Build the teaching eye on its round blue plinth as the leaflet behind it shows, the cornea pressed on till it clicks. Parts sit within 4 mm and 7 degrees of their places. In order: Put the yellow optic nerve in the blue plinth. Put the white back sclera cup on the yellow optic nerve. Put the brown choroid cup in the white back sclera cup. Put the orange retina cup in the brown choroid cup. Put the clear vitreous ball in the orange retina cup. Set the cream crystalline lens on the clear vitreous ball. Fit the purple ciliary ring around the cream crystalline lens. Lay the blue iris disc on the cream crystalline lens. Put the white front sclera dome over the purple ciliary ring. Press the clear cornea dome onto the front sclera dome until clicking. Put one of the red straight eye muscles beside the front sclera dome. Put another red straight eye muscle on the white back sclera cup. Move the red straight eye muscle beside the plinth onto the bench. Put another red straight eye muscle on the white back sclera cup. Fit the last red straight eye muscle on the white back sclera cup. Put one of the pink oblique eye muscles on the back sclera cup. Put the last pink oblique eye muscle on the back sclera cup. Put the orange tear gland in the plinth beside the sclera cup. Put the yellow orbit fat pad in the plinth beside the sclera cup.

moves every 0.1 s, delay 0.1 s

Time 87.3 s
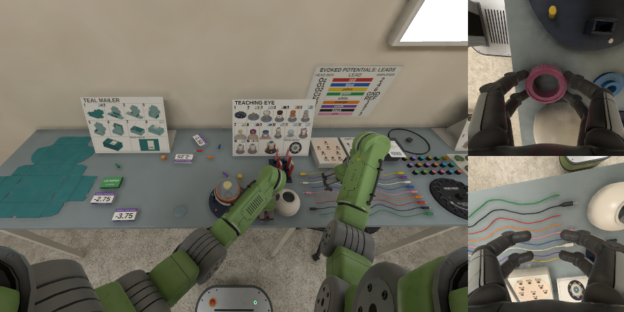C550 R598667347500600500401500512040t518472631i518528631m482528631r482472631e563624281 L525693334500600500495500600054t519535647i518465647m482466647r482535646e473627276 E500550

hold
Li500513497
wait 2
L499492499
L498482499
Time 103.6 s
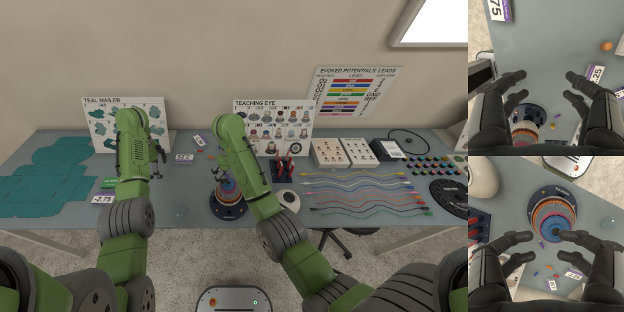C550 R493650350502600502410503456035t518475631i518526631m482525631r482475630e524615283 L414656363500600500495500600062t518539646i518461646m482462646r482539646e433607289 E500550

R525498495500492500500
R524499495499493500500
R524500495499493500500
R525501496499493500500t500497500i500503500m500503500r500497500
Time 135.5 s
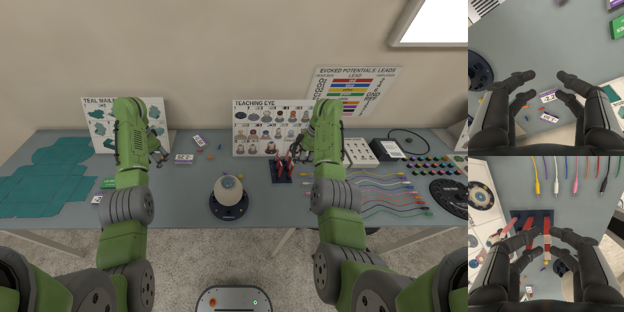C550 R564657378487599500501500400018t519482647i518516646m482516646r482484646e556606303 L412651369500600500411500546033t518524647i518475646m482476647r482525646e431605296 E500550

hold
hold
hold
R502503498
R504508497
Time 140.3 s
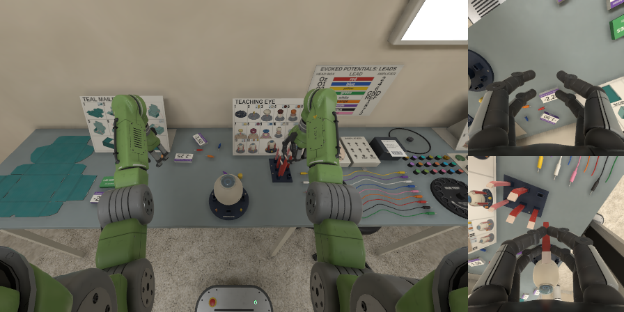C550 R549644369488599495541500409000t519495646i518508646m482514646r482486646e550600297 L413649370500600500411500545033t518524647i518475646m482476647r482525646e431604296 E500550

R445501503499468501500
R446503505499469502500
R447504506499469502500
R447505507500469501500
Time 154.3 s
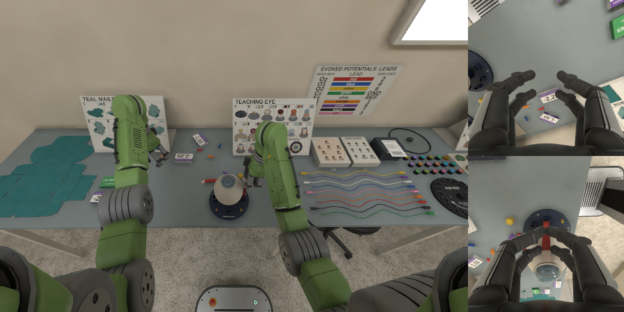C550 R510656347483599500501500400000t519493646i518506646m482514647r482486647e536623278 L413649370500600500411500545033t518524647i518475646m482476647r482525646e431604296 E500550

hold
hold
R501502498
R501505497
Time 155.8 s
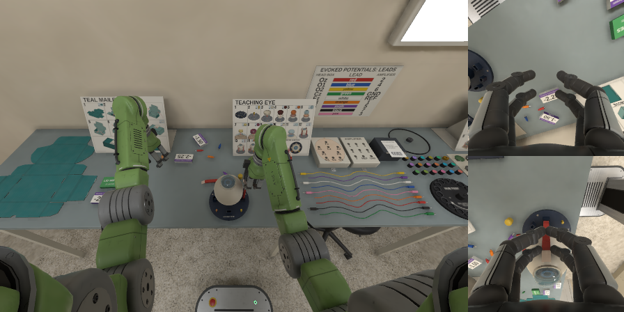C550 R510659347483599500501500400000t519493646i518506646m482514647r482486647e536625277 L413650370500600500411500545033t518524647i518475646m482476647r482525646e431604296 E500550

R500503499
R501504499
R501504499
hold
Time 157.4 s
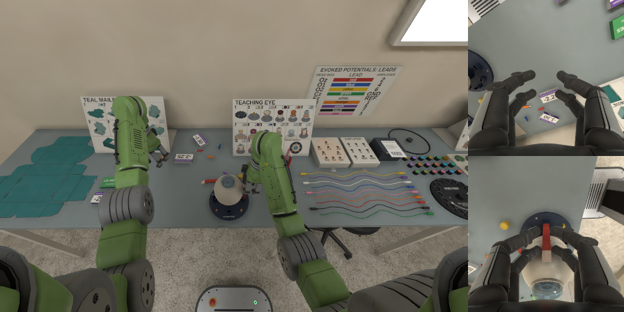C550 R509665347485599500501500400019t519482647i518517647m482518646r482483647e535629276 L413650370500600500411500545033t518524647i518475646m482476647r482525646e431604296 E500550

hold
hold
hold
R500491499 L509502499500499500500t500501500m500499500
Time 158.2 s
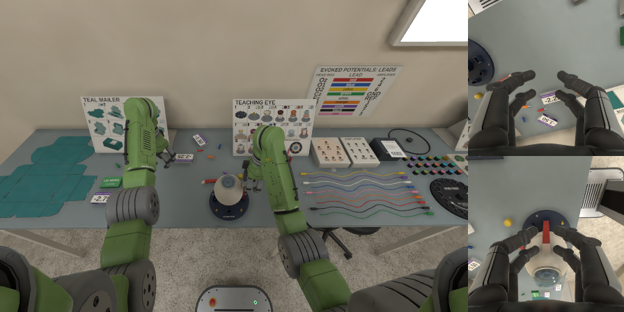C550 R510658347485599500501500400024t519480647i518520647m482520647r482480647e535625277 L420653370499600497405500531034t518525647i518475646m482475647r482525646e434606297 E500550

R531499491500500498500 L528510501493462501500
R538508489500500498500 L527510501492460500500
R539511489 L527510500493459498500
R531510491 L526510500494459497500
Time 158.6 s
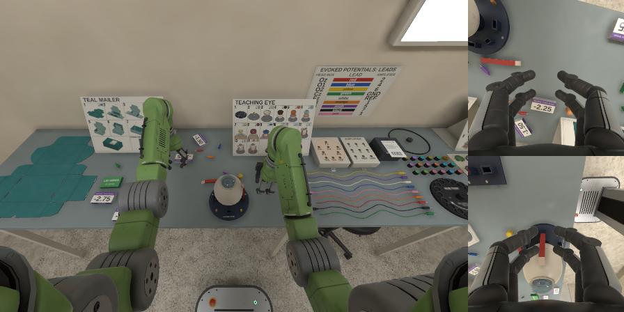C550 R525659343486599500501501400024t519480647i518520647m482520647r482480647e540624270 L434658371505599485406500467034t518525647i518475646m482475647r482525646e438608304 E500550

R521507493500500499500 L526510500494459496500
R510504496 L525511500494459494500
L524512500495459493500
L523512499496460493500
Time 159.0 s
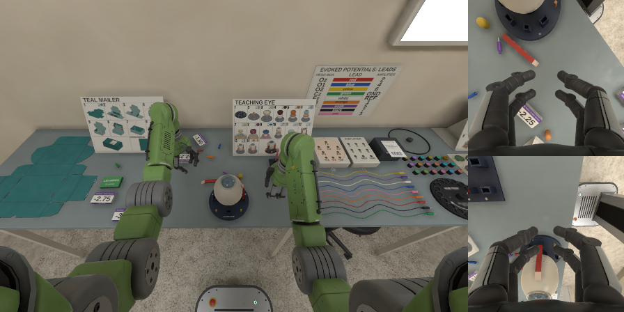C550 R531661341487599501501501400024t519480647i518520647m482520647r482480647e542625268 L446664371522596484443499418034t518525647i518475646m482475647r482525646e439615305 E500550

L523512498497460492500
L522512498499461492500
L520513498500465493500
L518516498500473494500
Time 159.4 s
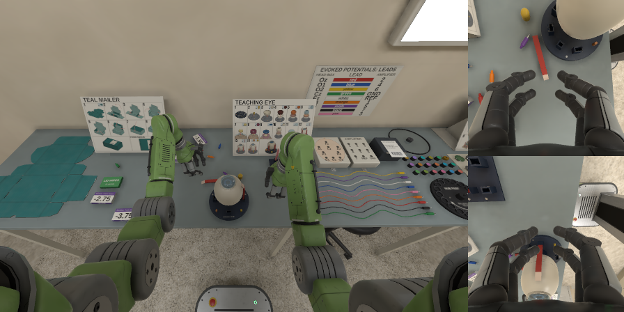C550 R531661341487599500501500400024t519480647i518520647m482520647r482480647e542625268 L456669372537593498496499400034t518525647i518475646m482475647r482525646e439627297 E500550

L515519499501482496500
L509518499501491498500
L504514499
L501508499
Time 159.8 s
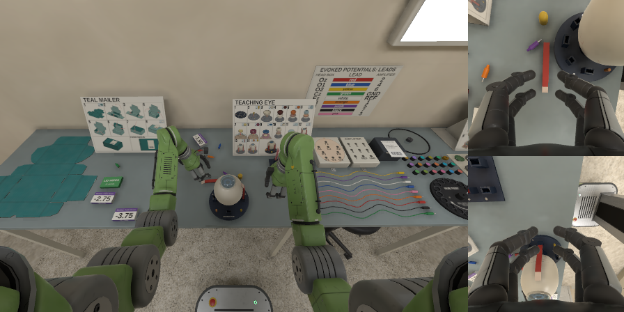C550 R531661342487599500501500400024t519480647i518520647m482520647r482480647e542625269 L460677372540591505513499401034t518525647i518475646m482475647r482525646e440632293 E500550

hold
L500500498
hold
hold
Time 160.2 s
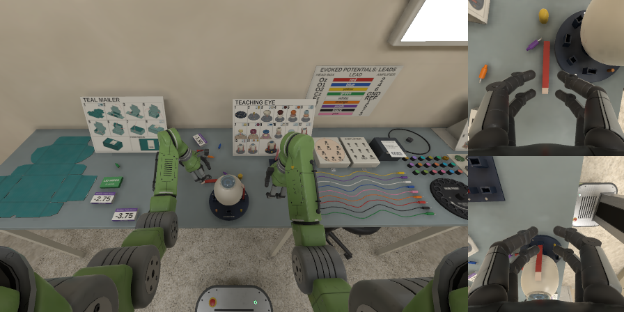C550 R531661341487599500501501400024t519480647i518520647m482520647r482480647e542625268 L460678372541591505513500401034t518525647i518475646m482475647r482525646e441632292 E500550

hold
L501506500
L502514500
L503522499501501500500
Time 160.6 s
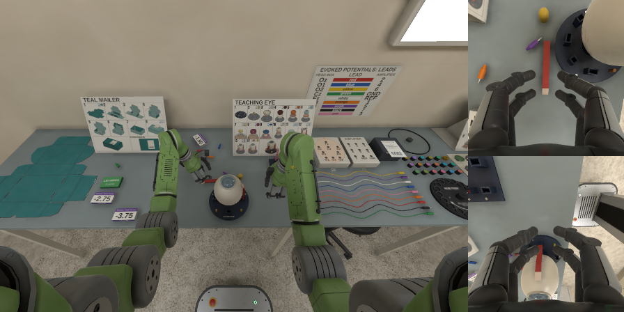C550 R531661341487599500501501400024t519480647i518520647m482520647r482480647e542625269 L461681372541591505513499401034t518525647i518475646m482475647r482525646e441632292 E500550

L502526499
L501520499
L500507499
hold
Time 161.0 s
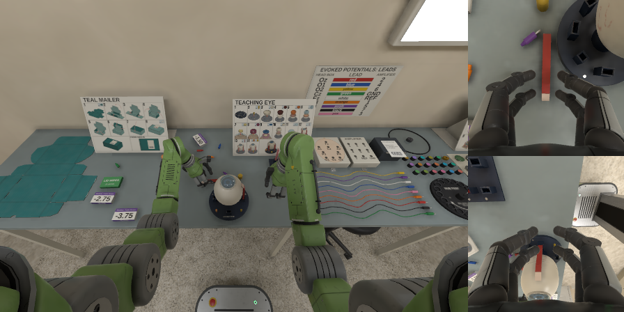C550 R531661341487599500501501400024t519480647i518520647m482520647r482480647e542625268 L461689372541591505512500401034t518525647i518475646m482475647r482525646e441633292 E500550

hold
hold
L500502499500500501500
L501505499500500502500
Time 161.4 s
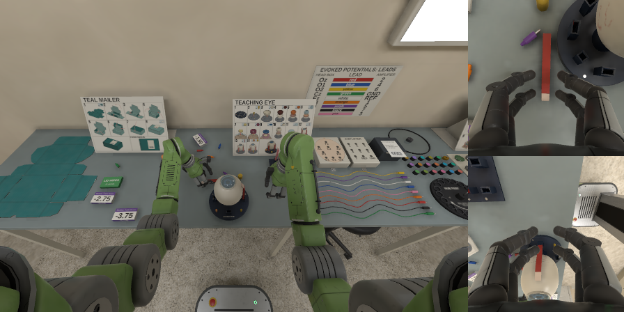C550 R531661341487599500501501400024t519480647i518520647m482520647r482480647e542625269 L461689372540591505512500401034t518525647i518475646m482475647r482525646e441633291 E500550

L501507499500500503500
L500507500500500504500
L500505499
L500502499500500501500
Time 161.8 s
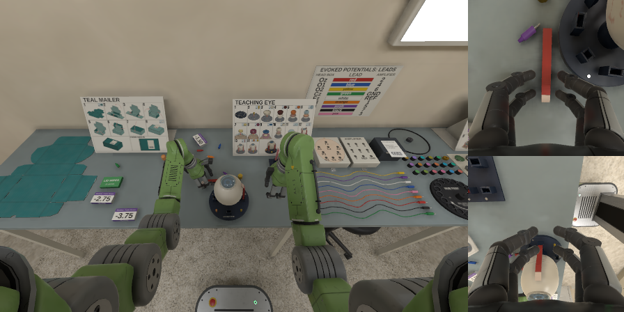C550 R531661341487599500501500400024t519480647i518520647m482520647r482480647e542625268 L461692372536593505512501401034t518525647i518475646m482475647r482525646e442633291 E500550

L500501498
Lr500501500
R500499499 Lt500497500i500502500m500503500r500498500
Lt500495500i500505500m500505500r500496500
Lt500495500
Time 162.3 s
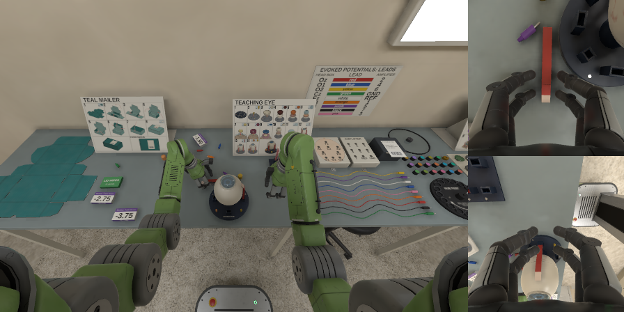C550 R531661342487599500501501400024t519480647i518520647m482520647r482480647e542625269 L461692372536593505512501401030t518523647i518477646m482476647r482524646e442633292 E500550

Lt500495500i500505500m500505500r500496500
Lt500495500i500505500m500505500r500496500
Lt500495500i500505500m500505500r500496500
Lt500495500i500505500m500505500r500496500
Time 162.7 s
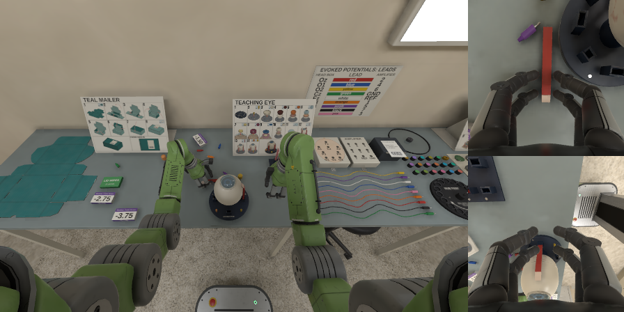C550 R531661342487599500501500400024t519480647i518520647m482520647r482480647e542625269 L461692372536593505512501401018t518517647i518483646m482481647r482519646e442633292 E500550

L501501498499500500500t500495500i500505500m500505500r500496500
Lt500495500i500505500m500505500r500496500
L500501498t500495500i500505500m500505500r500496500
Lt500495500i500505500m500505500r500496500
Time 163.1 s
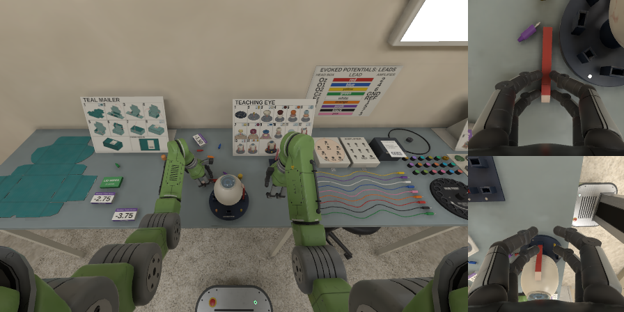C550 R531661341487599500501501400024t519480647i518520647m482520647r482480647e542625269 L461692372536593505512500401008t518511647i518487647m482484647r482516646e442633292 E500550

Lt500495500i500505500m500503500r500500501
Lt500495500i500505500m500501500r500501500
Li500505500
Lt500497498i500504498m500506498r500494498
Lt500494496i500509495m500511496r500489496
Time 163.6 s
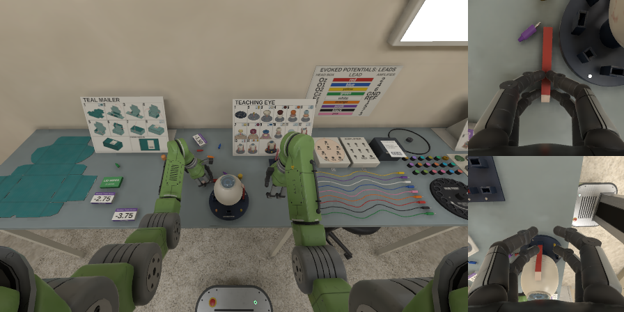C550 R531661342487599500501501400024t519480647i518520647m482520647r482480647e542625269 L461692372536593505512500401000t518507648i518491648m482485647r482516647e442633292 E500550

Lt500490494i500514492m500516493r500484494
Lt500490495i500514493m500515494
Lr500487495
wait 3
L501493498
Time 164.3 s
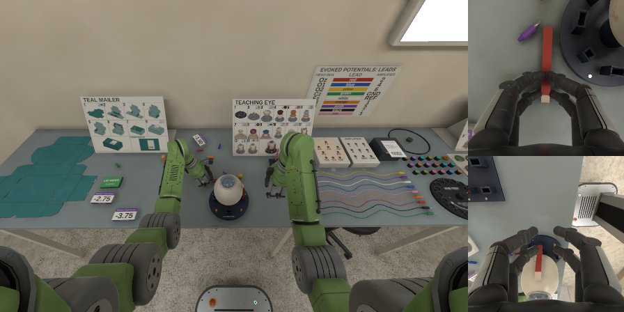C550 R531661341487599500501501400024t519480647i518520647m482520647r482480647e542625269 L461692372536593505512500401000t518507647i518491647m482486646r482513646e442633292 E500550

L502484498
L504475500t500493497i500511495m500510497r500491497
L506470500
L509469500m500511496r500490496
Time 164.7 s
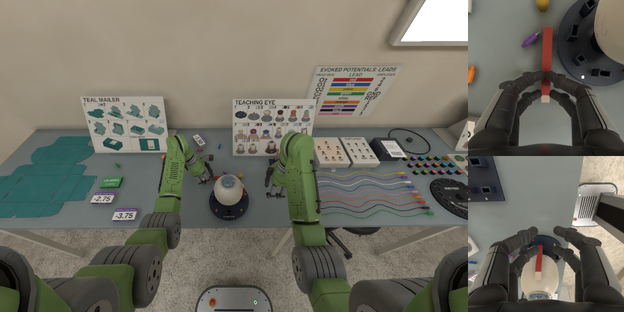C550 R531661341487599500501500400024t519480647i518520647m482520647r482480647e542625268 L463683372536593505512500401000t518507647i518491647m482486647r482514646e443632292 E500550

L512471500t500492496i500512494m500513495r500488495
L515472501t500493497i500511495m500511496r500490496
L518473501i500510495
L520476502
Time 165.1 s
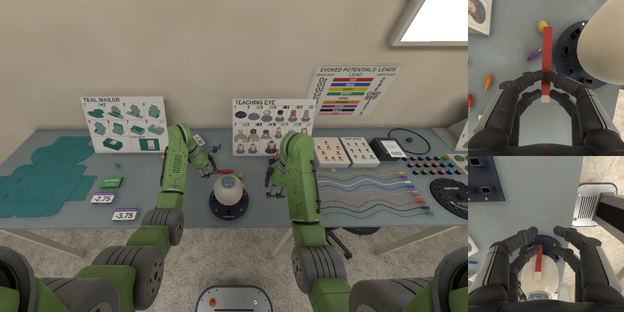C550 R531661341487599500501500400024t519480647i518520647m482520647r482480647e542625268 L469671373536593505512500401000t518507647i518491647m482486647r482513646e445630295 E500550

L522478502
L520483501
L516488501
L509494500
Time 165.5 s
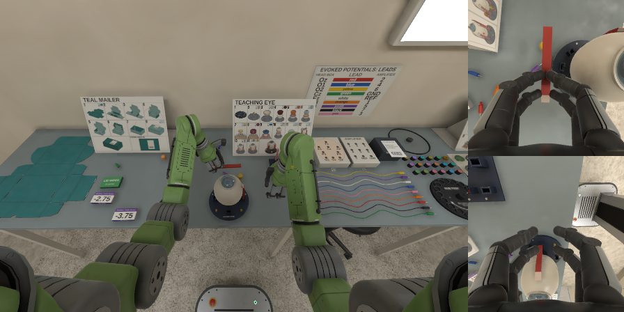C550 R531661341487599500501500400024t519480647i518520647m482520647r482480647e542625268 L478664374536593504512500401000t518507647i518491647m482486647r482513646e449627297 E500550

hold
hold
hold
hold
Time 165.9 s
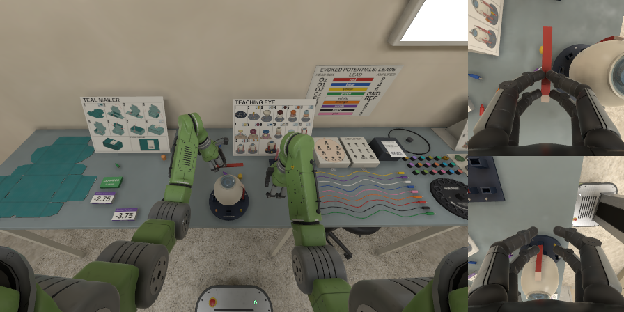C550 R531661341487599500501500400024t519480647i518520647m482520647r482480647e542625268 L478664374536593504512500401000t518507647i518491647m482486647r482513646e449627297 E500550

L494499499500500503500
L487499500500500507500
L478499501499502513500
L471500501498506517500
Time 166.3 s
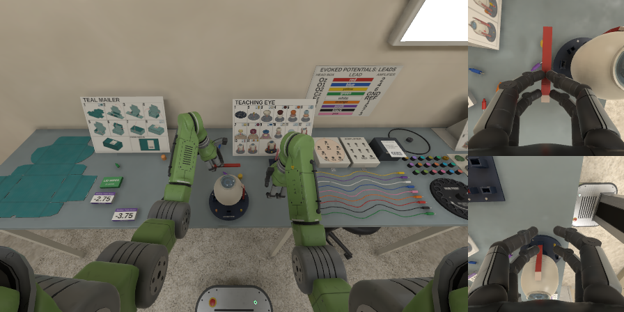C550 R531661341487599500501501400024t519480647i518520647m482520647r482480647e542625268 L473664375526597503511500401000t518507647i518491647m482486647r482513646e449625299 E500550

L469500500499512519500
L470500499500517520500t500492497i500512495m500513495r500488496
L472501497501520519500t500491496i500514494m500514494r500487495
L473502497502521519500m500515494r500486495
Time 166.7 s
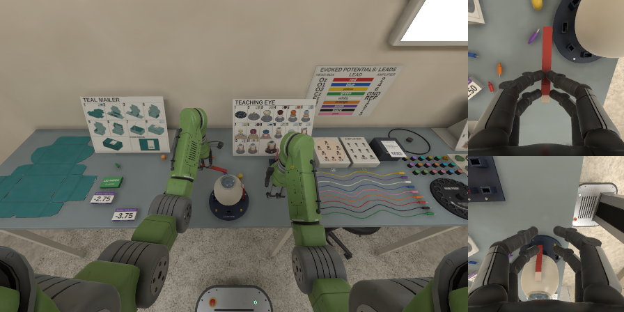C550 R531661341487599500501500400024t519480647i518520647m482520647r482480647e542625268 L459664375499600501488501401000t518507647i518491647m482486647r482514647e451622300 E500550

L475503496504522518500r500486494
L476502496506523517500
L477504495507524517500
L479505495508524516500
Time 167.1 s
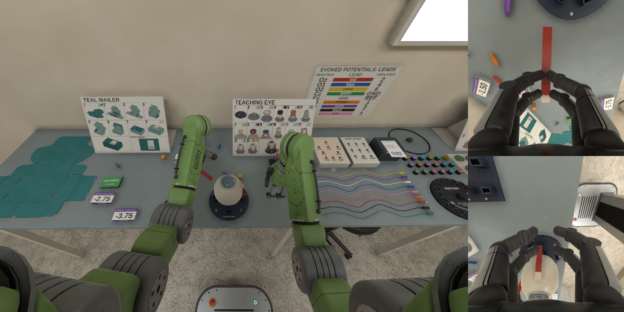C550 R531661341487599500501500400024t519480647i518520647m482520647r482480647e542625268 L448666374476596513455501411000t518507647i518491647m482486647r482513646e452628292 E500550

L480505495509524515500
L481505495510524514500
L483506496512524512500
L484506496513524511500
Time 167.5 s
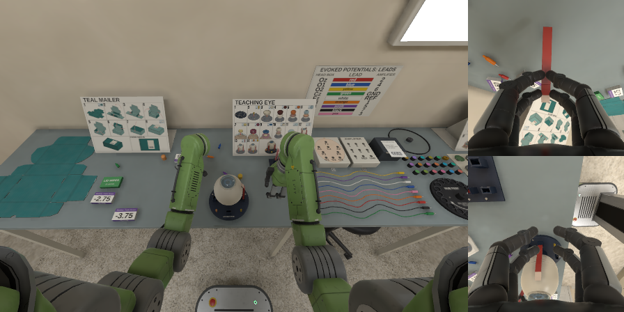C550 R531661341487599500501500400024t519480647i518520647m482520647r482480647e542625269 L439668373466586538425501433000t518507647i518491647m482486647r482513646e449638276 E500550

L485506496513523510500
L488506496513522508500
L492504497511517505500
L496502498508512503500
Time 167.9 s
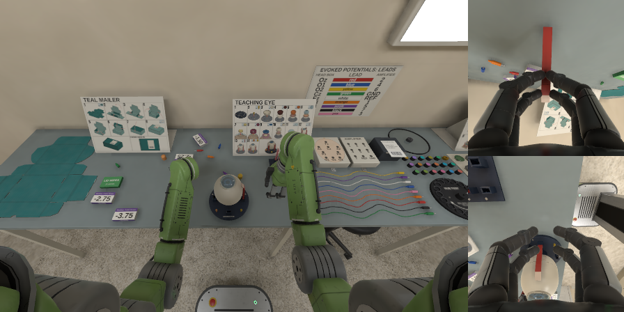C550 R531661342487599500501500400024t519480647i518520647m482520647r482480647e542625269 L435670373472575560409500458000t518507647i518491647m482486647r482513646e446644263 E500550

Lt500492496i500512494m500512495r500488495
L500501499t500493497i500510496m500511496r500489496
Lt500494497m500510496r500490496
hold
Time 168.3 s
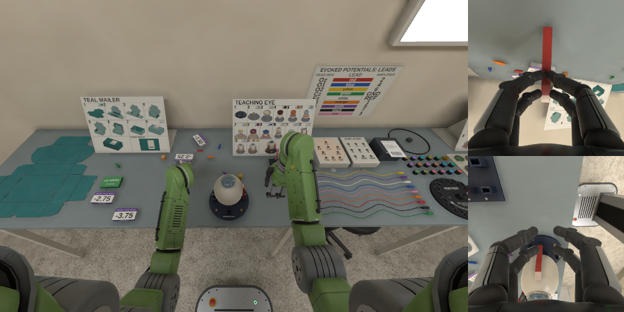C550 R531661342487599500501500400024t519480647i518520647m482520647r482480647e542625269 L434670373475571566406500465000t518507647i518491647m482486647r482513646e445645257 E500550

hold
L499502499
L499504499
L500506499500501500500
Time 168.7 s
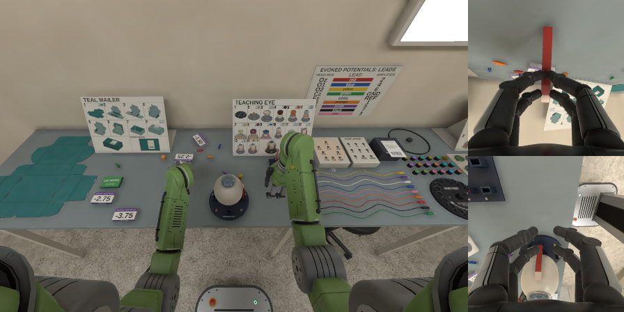C550 R531661342487599500501501400024t519480647i518520647m482520647r482480647e542625269 L434672373475571566407500464000t518507647i518491647m482486647r482513646e445646257 E500550

L501505499
L500503499
L500501498
L501499496495500498500t500492496i500511495m500512495r500489495
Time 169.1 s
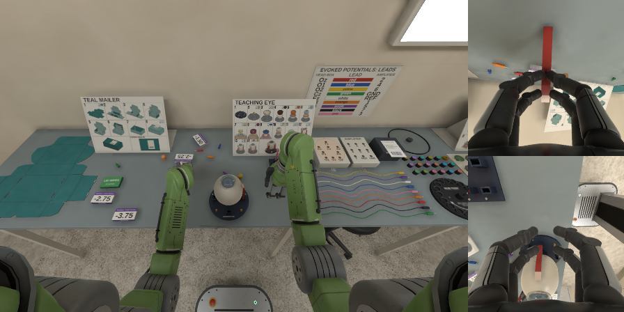C550 R531661342487599500501501400024t519480647i518520647m482520647r482480647e542625269 L434673373476571566406500465000t518507647i518491647m482486647r482514646e445646256 E500550

L502497494490500496500i500512494m500513495r500487495
L502495494487499495500t500491496i500514493m500515494r500486494
L502495493486500495500
L502493493486500495500
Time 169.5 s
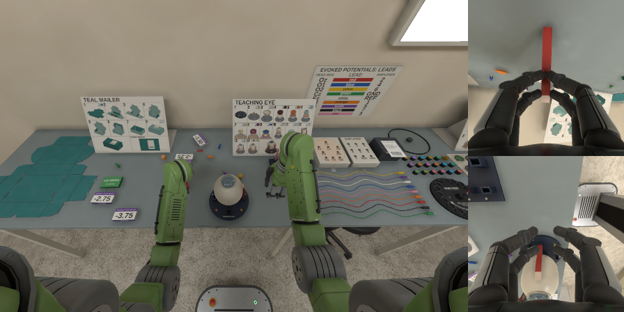C550 R531661342487599500501500400024t519480647i518520647m482520647r482480647e542625269 L435672370481583553406500465000t518507646i518491647m482486647r482513646e445643263 E500550

L502494492485500495500m500514494
L503494493485500495500
L503494493485500494500
L502494493485500494500
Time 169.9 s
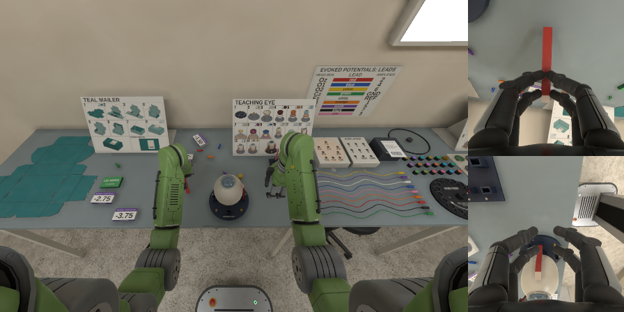C550 R531661342487599500501501400024t519480647i518520647m482520647r482480647e542625269 L436670367488593534406500465000t518507646i518491647m482487646r482513646e444639273 E500550

L502495494485500495500
L502496494486500495500
L502496494487499495500
L501497496492499497500
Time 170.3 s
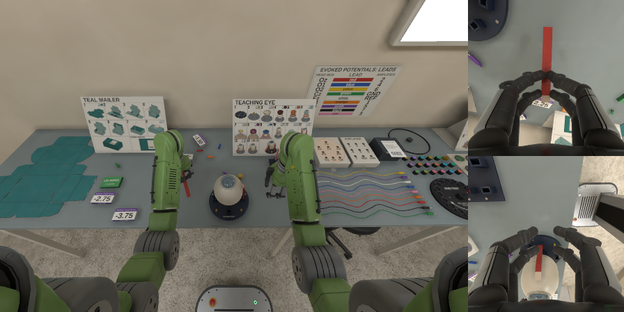C550 R531661342487599500501500400024t519480647i518520647m482520647r482480647e542625269 L437669364495599514406500465000t518506646i518491647m482487646r482513646e443633282 E500550

Lt500493497i500512495m500512496r500488496
Lt500494497i500510496m500510496r500490496
hold
hold
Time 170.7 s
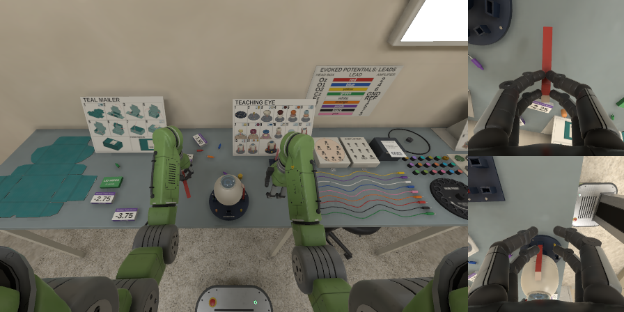C550 R531661341487599500501501400024t519480647i518520647m482520647r482480647e542625269 L437669363496599512407500465000t518507646i518491647m482486647r482514646e443632283 E500550

hold
Lt500497499i500505498m500505498r500495498
Lt500499500i500501500m500501500r500500501
Lt500501500i500499500m500499500r500501500
Lt500502500i500498500m500498500r500502500
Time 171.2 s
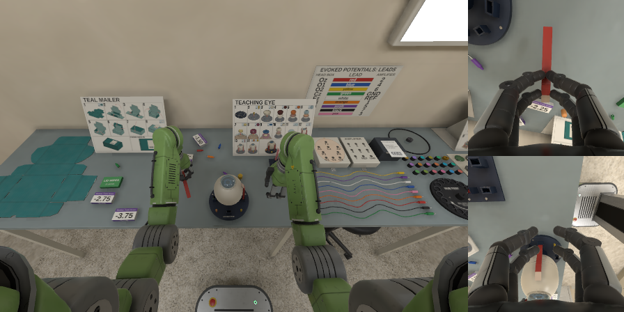C550 R531661342487599500501500400024t519480647i518520647m482520647r482480647e542625269 L437669363496599512406500465000t518507647i518491647m482486647r482515647e443632283 E500550

Lt500503500i500497500
Lt500502500
Lt500504500i500497500
Li500499500m500502500r500499500
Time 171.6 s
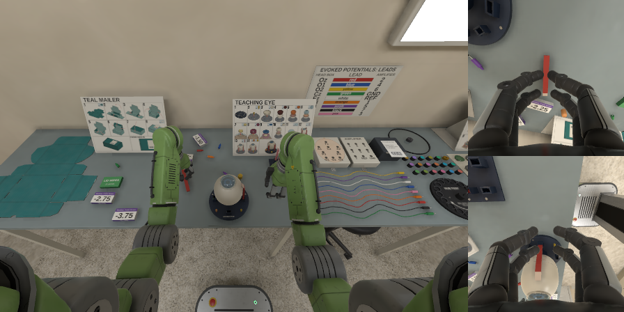C550 R531661342487599500501500400024t519480647i518520647m482520647r482480647e542625269 L437669363496599512406500465006t518510647i518488647m482484647r482516647e443632283 E500550

Lm500503500r500497500
Lr500496500
Lm500502500r500497500
hold
